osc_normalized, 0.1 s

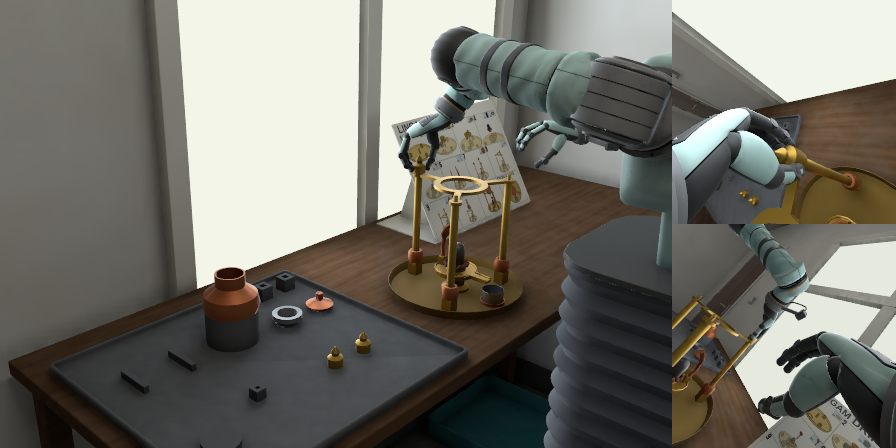R 441 -250 241, 34 62 -71, 46 55 70, 44, tips 12 11 105, 20 68 106, 6 67 105. L 552 -3 246, 0 0 -100, -67 -74 0, 19, tips 13 -23 104, 20 -55 104, 5 -55 105. Base. Camera -377 1194 698, 65 -67 -36, -72 -70 0

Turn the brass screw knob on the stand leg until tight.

[0.000, 0.000, 0.000, 0.000, 0.000, 0.000, -0.09, 0.000, 0.000, 0.000, 0.000, 0.000, 0.000, 0.000, 0.000, 0.000, -0.001, 0.003, 0.000, 0.001, -0.001, -0.230, 0.89, 0.000, 0.000, 0.000, 0.000, 0.000, 0.000, 0.000, 0.000, 0.000, 0.000, 0.000, 0.000]
